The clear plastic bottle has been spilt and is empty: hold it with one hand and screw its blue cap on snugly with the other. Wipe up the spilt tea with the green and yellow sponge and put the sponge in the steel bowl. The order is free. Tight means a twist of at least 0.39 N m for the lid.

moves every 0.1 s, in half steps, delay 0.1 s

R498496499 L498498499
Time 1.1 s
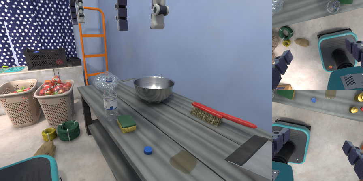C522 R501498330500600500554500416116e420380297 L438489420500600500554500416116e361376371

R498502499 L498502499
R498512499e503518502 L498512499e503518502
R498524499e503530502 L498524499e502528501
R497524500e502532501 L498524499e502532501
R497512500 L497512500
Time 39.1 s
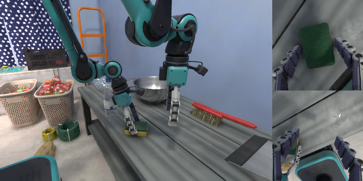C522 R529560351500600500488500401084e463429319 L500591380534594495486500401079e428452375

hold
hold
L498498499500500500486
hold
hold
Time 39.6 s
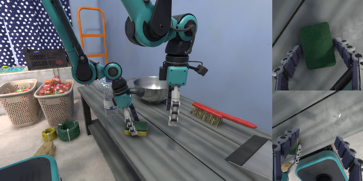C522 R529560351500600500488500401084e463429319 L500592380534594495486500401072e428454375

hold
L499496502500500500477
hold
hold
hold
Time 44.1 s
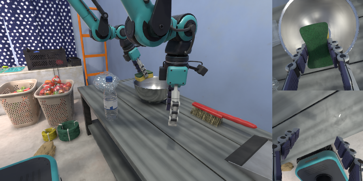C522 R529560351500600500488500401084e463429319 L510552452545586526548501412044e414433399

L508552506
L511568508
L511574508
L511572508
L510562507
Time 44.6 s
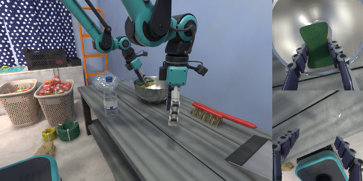C522 R529560351500600500488500401084e463429319 L513566453545586526548501412044e417444401

L507544505
L503528502
L502514501
hold
hold
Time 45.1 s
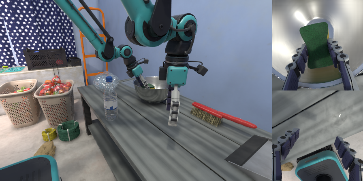C522 R529560351500600500488500401084e463429319 L514575454545585526548501412044e419454402

hold
hold
L498496499500498500516
hold
hold
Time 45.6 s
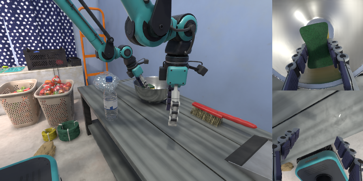C522 R529560351500600500488500401084e463429319 L514575454545586526549501413044e419455402

hold
hold
hold
hold
hold
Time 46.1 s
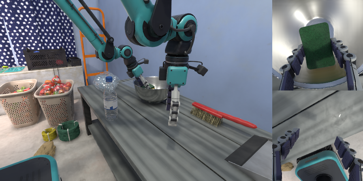C522 R529560351500600500488500401084e463429319 L514575454545586526549501413060e419455401

L500496500500500500518
hold
hold
hold
L498494499
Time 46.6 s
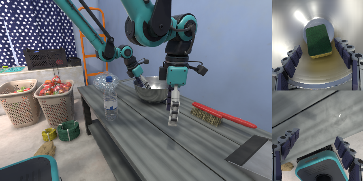C522 R529560351500600500488500401084e463429319 L514575454544586526549501413078e419455401

L496486499
L492470497
L489450495
L486430492
L484414491
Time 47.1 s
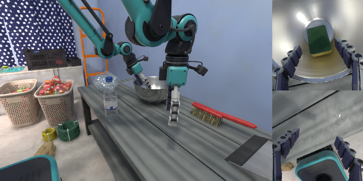C522 R529560351500600500488500401084e463429319 L513569454545586526549501413078e419451401

L479406488
L473404483
L463410479
L458418476
L457432477
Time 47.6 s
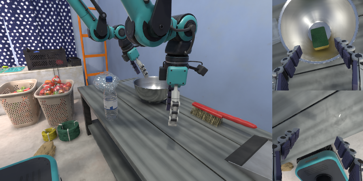C522 R529560351500600500488500401084e463429319 L508550450544586526549501413078e414432398

L465450480
L475468487
L487482494
hold
hold
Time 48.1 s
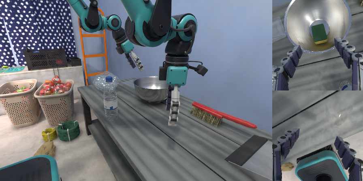C522 R529560351500600500488500401084e463429319 L502542447545586526549501413078e409420396

hold
hold
hold
hold
hold
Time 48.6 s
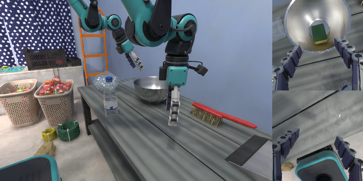C522 R529560351500600500488500401084e463429319 L502542447545586526549501413078e408420396

hold
hold
hold
hold
hold
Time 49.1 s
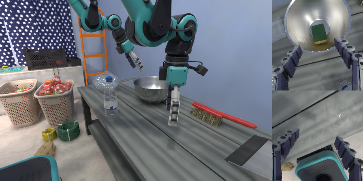C522 R529560351500600500488500401084e463429319 L502542447545586526549501413078e409420396

hold
hold
hold
